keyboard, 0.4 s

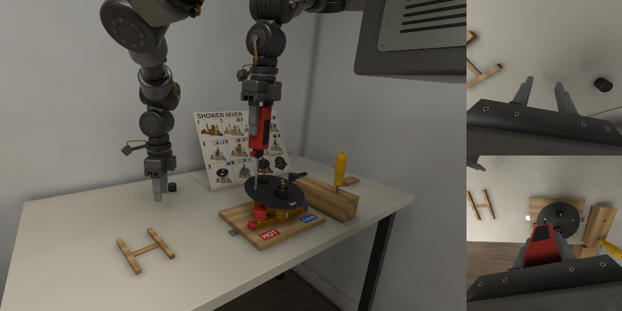R 72 117 637, -1 100 0, 65 0 76, 42. L -199 325 671, 0 100 1, 4 -1 100, 44. Base. Camera 386, 1 29 96, 100 -4 0

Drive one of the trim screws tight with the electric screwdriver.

R> r7 x10
